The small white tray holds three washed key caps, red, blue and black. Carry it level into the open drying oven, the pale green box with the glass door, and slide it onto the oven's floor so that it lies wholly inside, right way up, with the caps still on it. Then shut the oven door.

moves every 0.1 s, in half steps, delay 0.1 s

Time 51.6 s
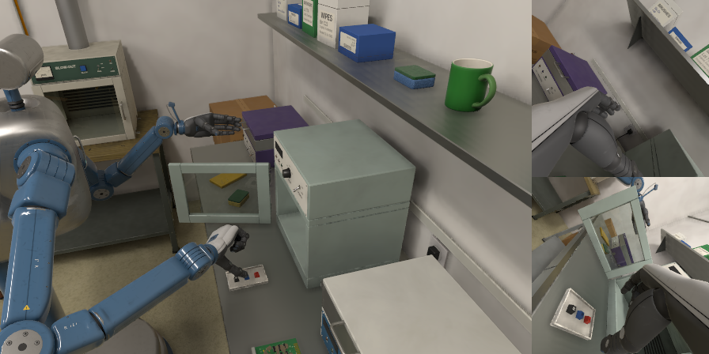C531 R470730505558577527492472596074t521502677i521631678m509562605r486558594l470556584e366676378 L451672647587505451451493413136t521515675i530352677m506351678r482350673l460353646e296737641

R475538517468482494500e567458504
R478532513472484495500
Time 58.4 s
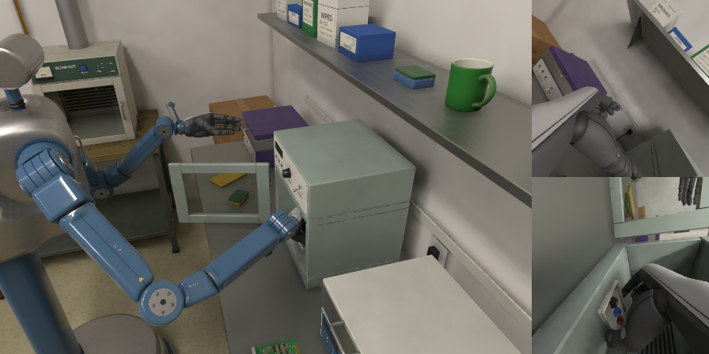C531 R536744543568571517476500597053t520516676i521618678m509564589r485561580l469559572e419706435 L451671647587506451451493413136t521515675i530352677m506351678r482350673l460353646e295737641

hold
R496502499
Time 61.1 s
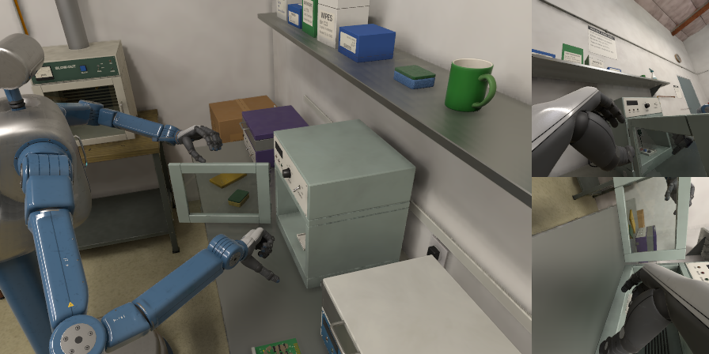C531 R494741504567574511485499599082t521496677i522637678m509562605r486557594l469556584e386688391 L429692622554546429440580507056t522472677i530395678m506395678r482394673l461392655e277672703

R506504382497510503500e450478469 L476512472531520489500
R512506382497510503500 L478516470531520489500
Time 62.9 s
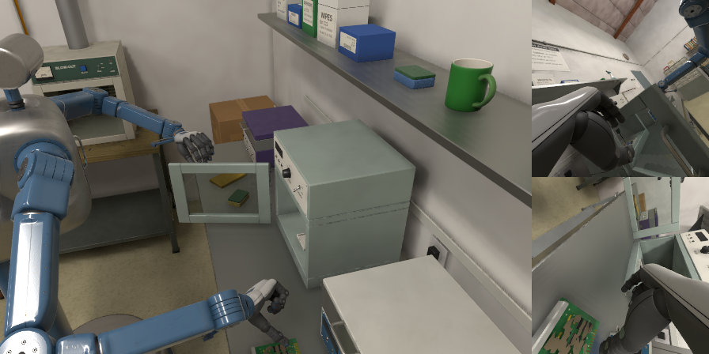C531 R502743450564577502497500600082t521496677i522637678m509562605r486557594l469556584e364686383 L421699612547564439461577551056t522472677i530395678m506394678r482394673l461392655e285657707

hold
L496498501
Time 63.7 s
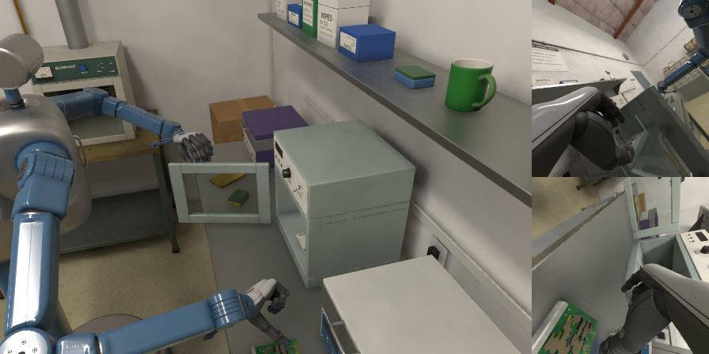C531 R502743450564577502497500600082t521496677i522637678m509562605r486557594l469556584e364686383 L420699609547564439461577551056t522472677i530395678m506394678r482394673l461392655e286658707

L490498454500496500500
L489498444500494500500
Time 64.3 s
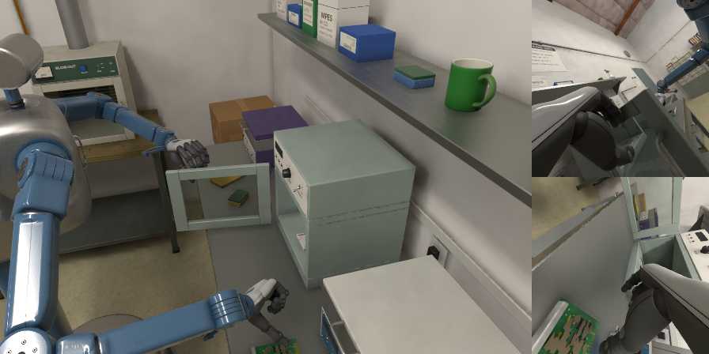C531 R502743450564577502497500600082t521496677i522637678m509562605r486557594l469556584e364686383 L419699591550565442457576549056t522472677i530395678m506394678r482394673l461392655e290664705

L513498396498486500500
L520498398499486498500
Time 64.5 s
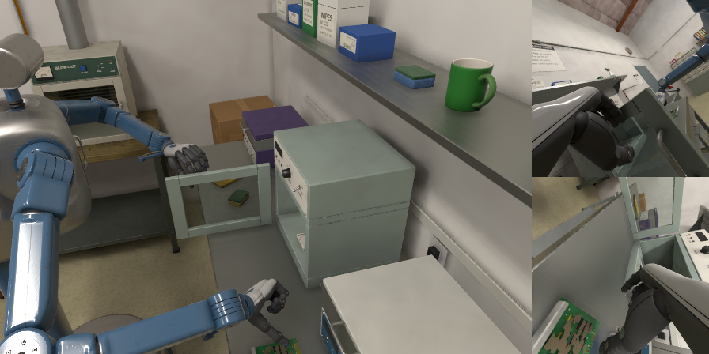C531 R502743450564577502497500600082t521496677i522637678m509562605r486557594l469556584e364686383 L420699581552565445455576547056t522472677i530395678m506394678r482394673l461392655e294670703

L526498399499486498500e577582444
L534496401500484498500e585576438
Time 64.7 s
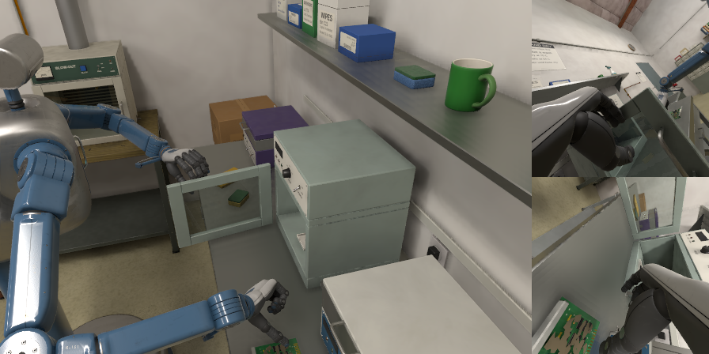C531 R502744450564577502497500600082t521496677i522637678m509562605r486557594l469556584e364686383 L422699570555565447453576544056t522472677i530395678m506394678r482394673l461392655e301678698

L542496403500484498500e589574429
L549496407500484498500e589574419
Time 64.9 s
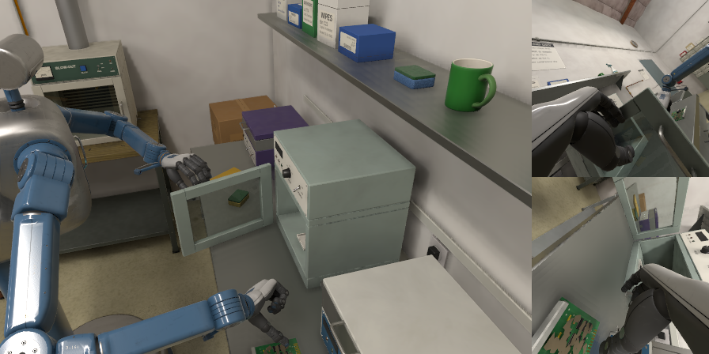C531 R502743450564577502497500600082t521496677i522637678m509562605r486557594l469556584e364686383 L426699561557565450450576542056t522472677i530395678m506394678r482394673l461392655e309686692

L556498413499484498500e587568412
L561498418499484498500
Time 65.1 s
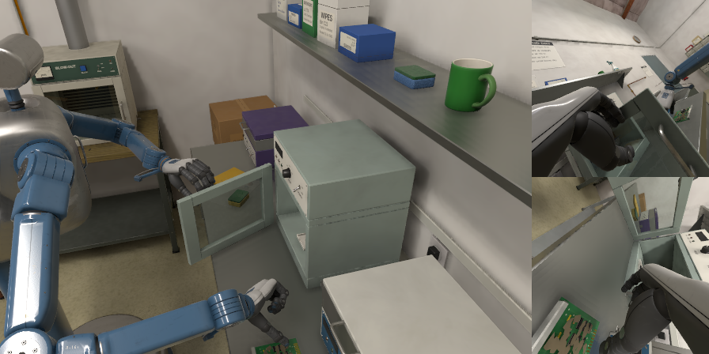C531 R502743450564577502497500600082t521496677i522637678m509562605r486557594l469556584e364686383 L431699551560565454448576539056t522472677i530395678m506394678r482394673l461392655e319692685

L568498424500482498500
L573498427500482498500
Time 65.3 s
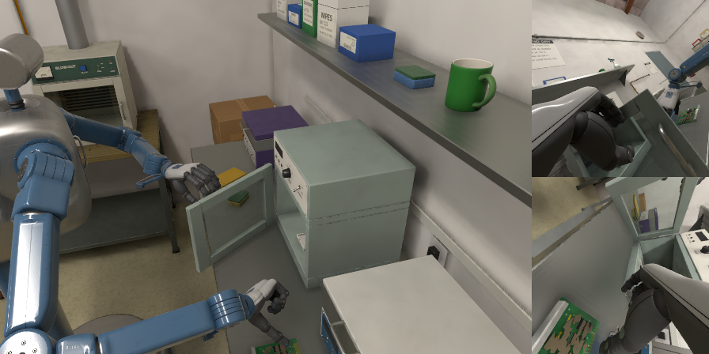C531 R502743450564577502497500600082t521496677i522637678m509562605r486557594l469556584e364686383 L438699543562565457446576536056t522472677i530395678m506394678r482394673l461392655e327698676

L578496432500480498500e576542397
L582496440501480496500e572534398
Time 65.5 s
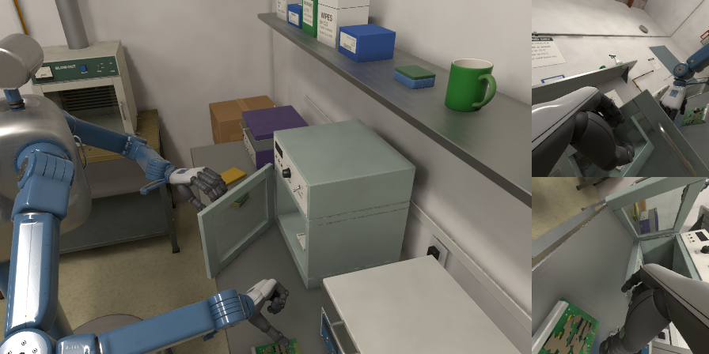C531 R502743450564577501497500600082t521496677i522637678m509562605r486557594l469556584e364686383 L445699535565565461444576533056t522472677i530395678m506394678r482394673l461392655e335703666

L587496447501480496500e566528397
L589498454500480498500e560522397
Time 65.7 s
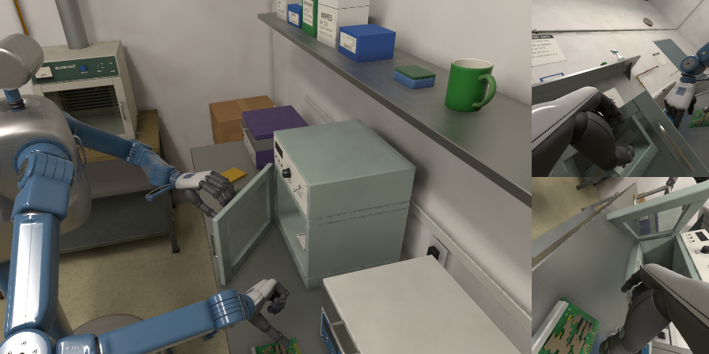C531 R502744450564577502497500600082t521496677i522637678m509562605r486557594l469556584e364686383 L454699529568565465442576529056t522472677i530395678m506394678r482394673l461392655e343706656

L592498460500478498500e556516396
L594498467500478498500e551510399
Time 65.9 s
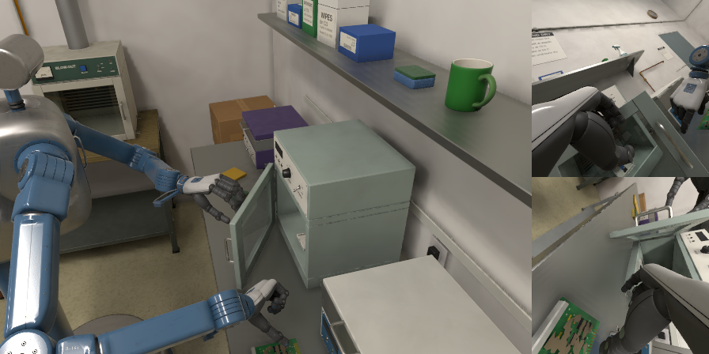C531 R502743450564577502497500600082t521496677i522637678m509562605r486557594l469556584e364686383 L464699524570565470440576526056t522472677i530395678m506394678r482394673l461392655e349708646

L590496474499478498500e547504406
L582496483499480498500e550484428
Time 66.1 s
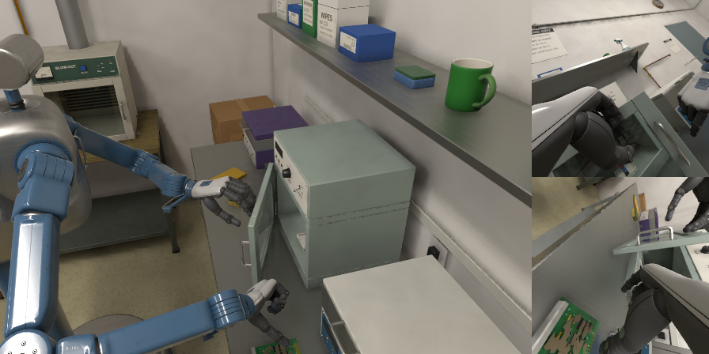C531 R502743450564577502497500600082t521496677i522637678m509562605r486557594l469556584e364686383 L474699521572565475438576521056t522472677i530395678m506395678r482394673l461392655e354709636

L572498491500482498500e556460456
L564496497501484496500e562440474
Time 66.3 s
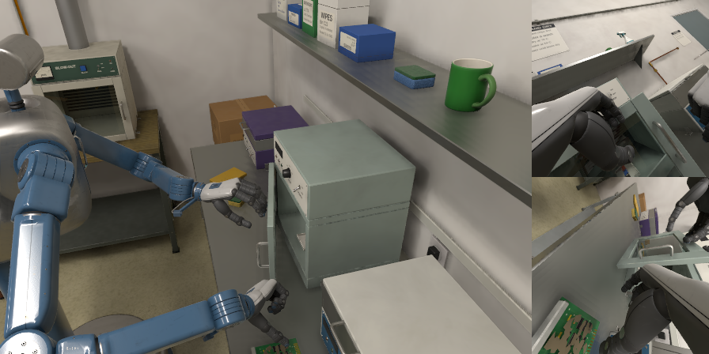C531 R502744450564577502497500600082t521496677i522637678m509562605r486557594l469556584e364686383 L483699519573565480437576516056t522472677i530395678m506394678r482394673l461392655e359708629

L553494500500486498500e556438483
L543496500500490498500e547444483
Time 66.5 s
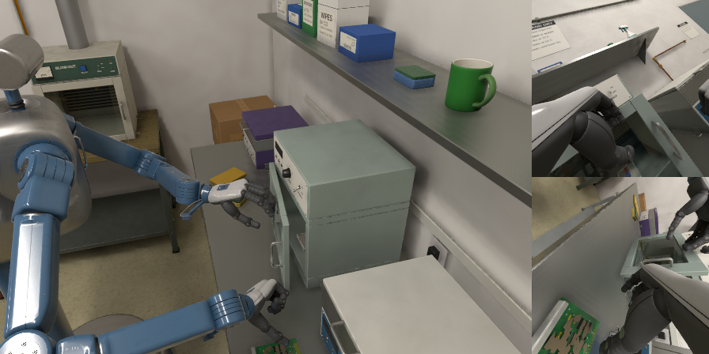C531 R502744450564577502497500600082t521496677i522637678m509562605r486557594l469556584e364686383 L490699518574565484436576513056t522472677i530395678m506394678r482394673l461392655e365702627

L534496502500492498500e537456484
L528496503500492498500e529466482
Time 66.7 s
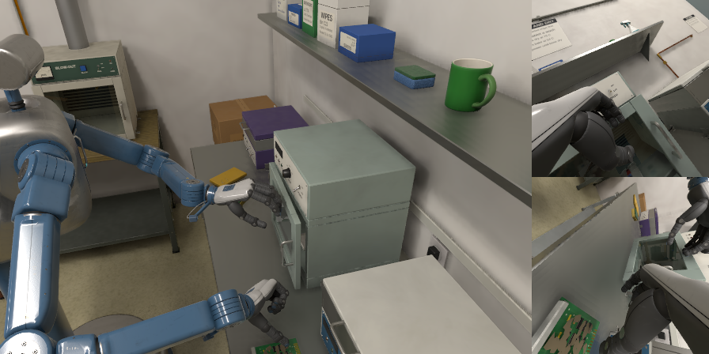C531 R502743450564577502497500600082t521496677i522637678m509562605r486557594l469556584e364686383 L495699518575565487436576510056t522472677i530395678m506394678r482394673l461392655e370696626

L519496505e522472487
L515494506e518474492
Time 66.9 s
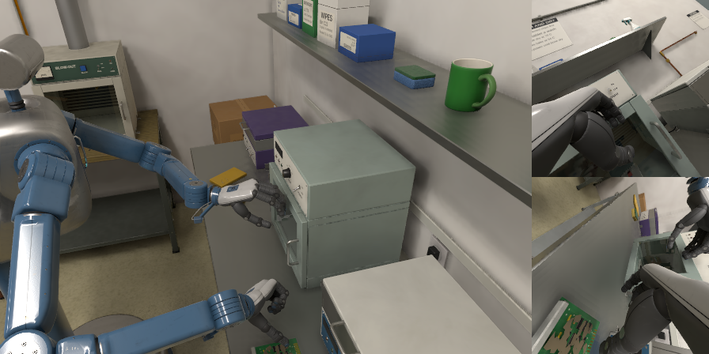C531 R502744450564577502497500600082t521496677i522637678m509562605r486557594l469556584e364686383 L498699519576564489436577509056t522472677i530395678m506394678r482394673l461392655e373693624

Le512484495
hold
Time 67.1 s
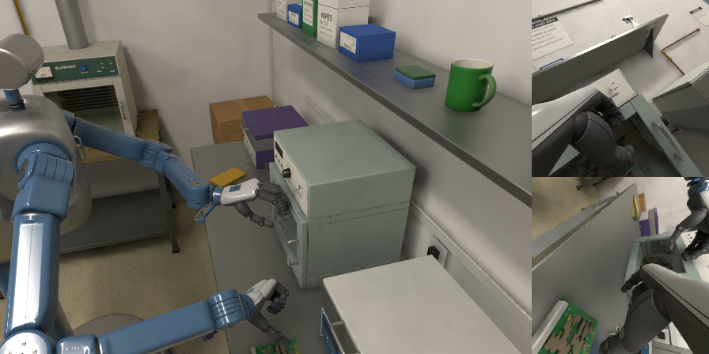C531 R502743450564577502497500600082t521496677i522637678m509562605r486557594l469556584e364686383 L500698519576564490436577508056t522472677i530395678m506394678r483396672l461392655e374691624

L501500502r499496501
hold
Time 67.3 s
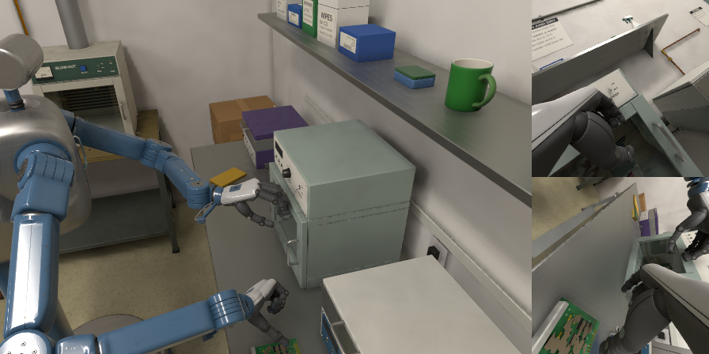C531 R502743450564577502497500600082t521496677i522637678m509562605r486557594l469556584e364686383 L500698519576564490437577508056t522472677i530395678m506394678r483397672l461392655e374690624

L497500503500500502500t500502500i500498500m500499500r499493501l500498500
L481500510t500505500i500495500m500495500r499488501l500495500
L459498515t500508500i500492500m500492500r499485501l500492500
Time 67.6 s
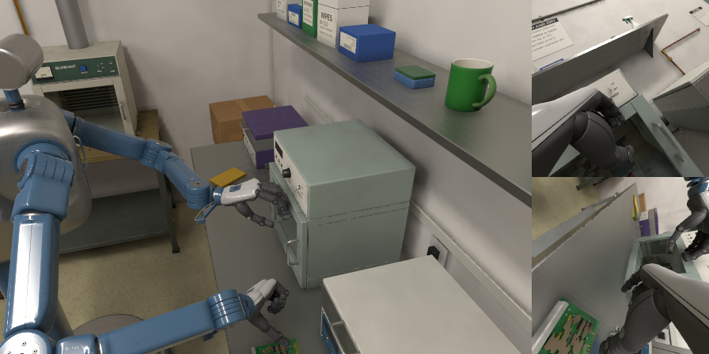C531 R502743450564577502497500600082t521496677i522637678m509562605r486557594l469556584e364686383 L500699519576564490437577508056t522472677i530395678m506394678r483396672l461391655e374690624

L433496521t500510500i500490500m500490500r500483500l501493500e479512538
L416496525t500509500i500492500m500492500r500493500l501494500e473514545
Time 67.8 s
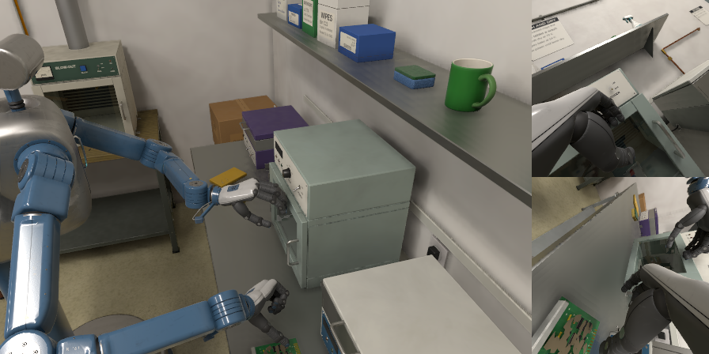C531 R502744450564577502497500600082t521496677i522637678m509562605r486557594l469556584e364686383 L497699520576564490436577508065t522477677i530390678m506390678r482386673l461386655e373691627

L410498526r501500500l500495500e468518546
L414500523e470518540
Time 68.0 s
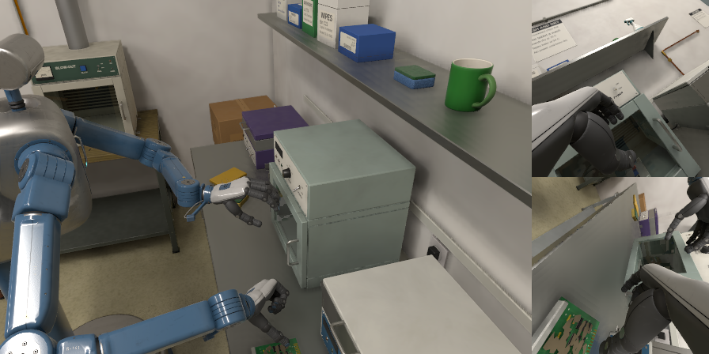C531 R502743450564577502497500600082t521496677i522637678m509562605r486557594l469556584e364686383 L489698523576564490436577508078t522483677i530384678m506384678r482377673l461382655e370693632

L434500517l500498500e478512530
L456500512
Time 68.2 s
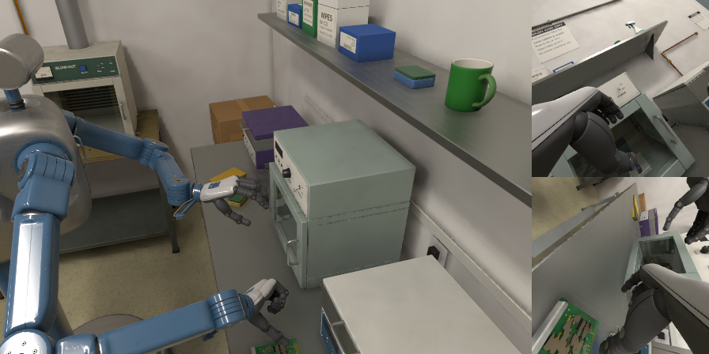C531 R501743450564577502497500600082t521496677i522637678m509562605r486557594l469556584e364686383 L480698525576564490436577508081t522485677i530383678m506382678r482380673l461379655e366695637

L478500507
hold
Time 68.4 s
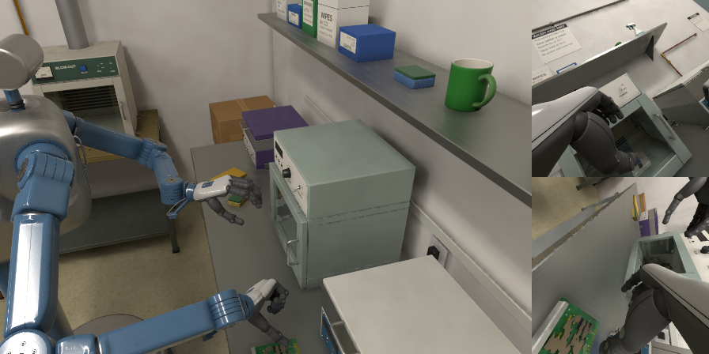C531 R502743450564577502497500600082t521496677i522637678m509562605r486557594l469556584e364686383 L475699527576564490436577508082t522485677i530383678m506382678r483381673l461378655e364696639

hold
hold
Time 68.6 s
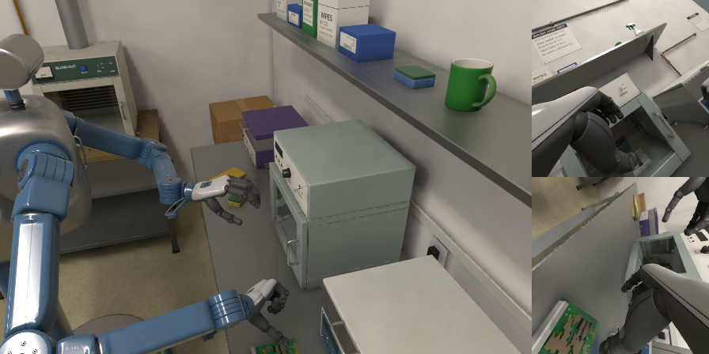C531 R502744450564577502497500600082t521496677i522637678m509562605r486557594l469556584e364686383 L474699527576564490436577508082t522486677i530382678m506382678r483381673l461378655e364696639

hold
hold
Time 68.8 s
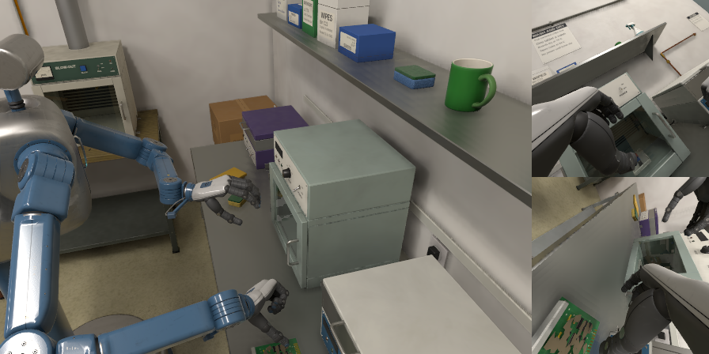C531 R502744450564577502497500600082t521496677i522637678m509562605r486557594l469556584e364686383 L474699527576565490436576508082t522486677i530382678m506382678r483381673l461378655e364696639

hold
hold
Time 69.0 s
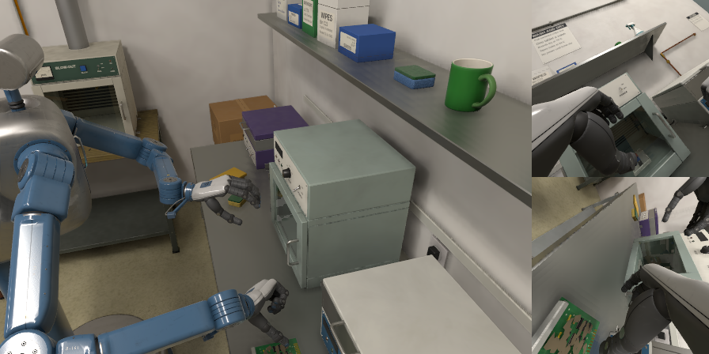C531 R502743450564577502497500600082t521496677i522637678m509562605r486557594l469556584e364686383 L474699527576565490436576508082t522486677i530382678m506382678r483381673l461378655e364696639

hold
hold
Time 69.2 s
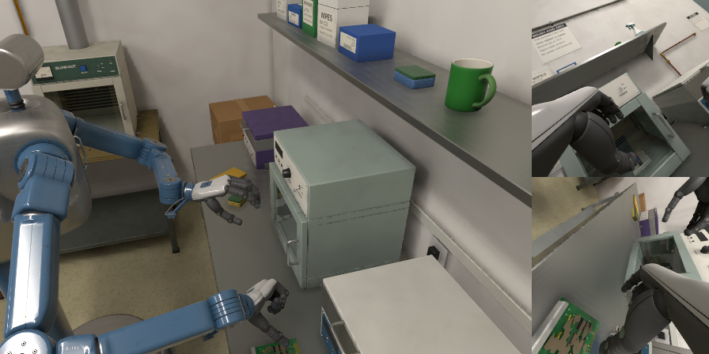C531 R502743450564577502497500600082t521496677i522637678m509562605r486557594l469556584e364686383 L474699527576565490436576508082t522486677i530382678m506382678r483381673l461378655e364696639

done
